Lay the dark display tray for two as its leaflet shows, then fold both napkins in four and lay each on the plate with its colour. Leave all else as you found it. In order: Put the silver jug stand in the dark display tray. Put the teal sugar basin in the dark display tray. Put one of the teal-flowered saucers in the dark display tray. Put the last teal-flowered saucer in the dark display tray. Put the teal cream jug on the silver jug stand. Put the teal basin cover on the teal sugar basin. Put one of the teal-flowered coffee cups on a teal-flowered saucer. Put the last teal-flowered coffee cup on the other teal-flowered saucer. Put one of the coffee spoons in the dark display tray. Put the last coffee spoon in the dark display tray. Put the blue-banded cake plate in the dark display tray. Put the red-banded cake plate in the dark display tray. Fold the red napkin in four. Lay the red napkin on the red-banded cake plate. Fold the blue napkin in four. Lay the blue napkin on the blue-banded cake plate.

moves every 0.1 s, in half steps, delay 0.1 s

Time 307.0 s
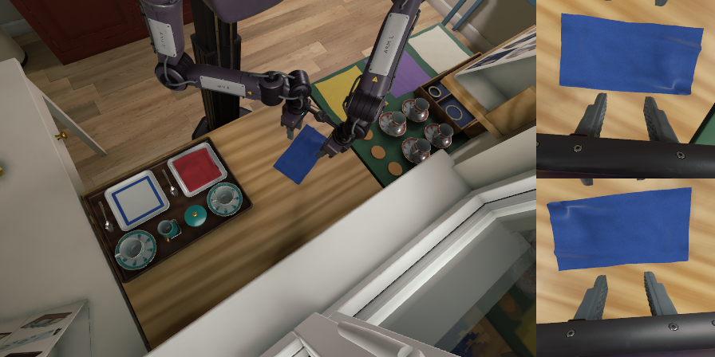C569 R550697368516598489442500418043e453652388 L574697351485598511557500582043e594584404

R508528498 L494528506
R510534496 L493534507e492536502
R511536495 L493536507498502501500e492540498
R510536494500502500500e516498476 L495536508e487534498
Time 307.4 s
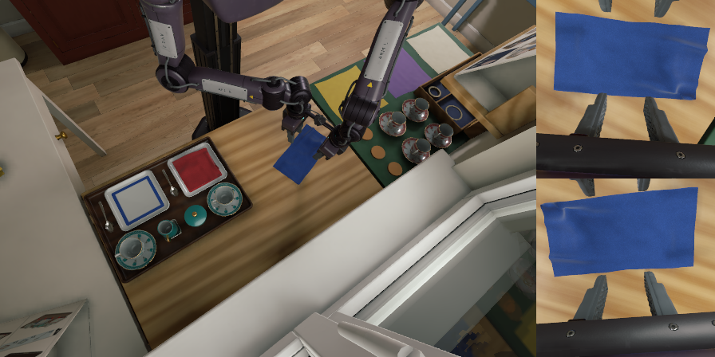C569 R552703367516598489442500418043e454652385 L572703352485598511558500582043e593589404

R510534496 L494534506
R510534496 L491534505500502500500
R508530498 L493530504
R505522497499502498500 L494522506
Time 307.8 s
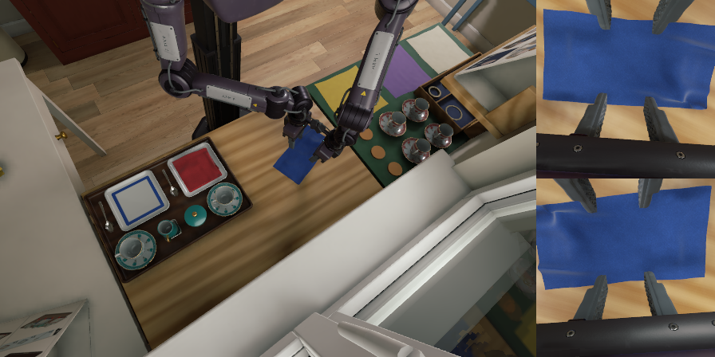C569 R554711365515598489442500419043e457652381 L571711353484598511559500581043e590595404

R502512499 L496512505
hold
hold
hold
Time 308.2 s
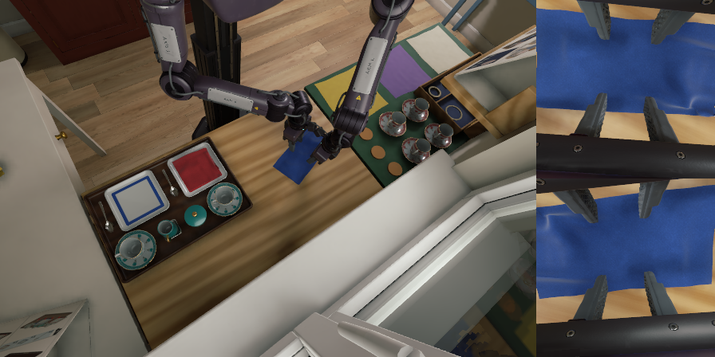C569 R555715365516598489441500419043e457652379 L571715353484598511559500581043e589598403

hold
R501498502e512498481
Re519494465
Re520490460
Re520488460
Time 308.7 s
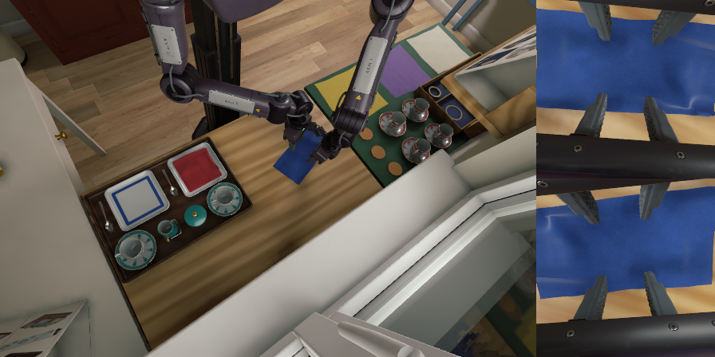C569 R555714365516598488441500419043e459651375 L571714353484598511559500581043e589598403

Re523486458 L499498503
Re526484454
Re528478450
Re529472444
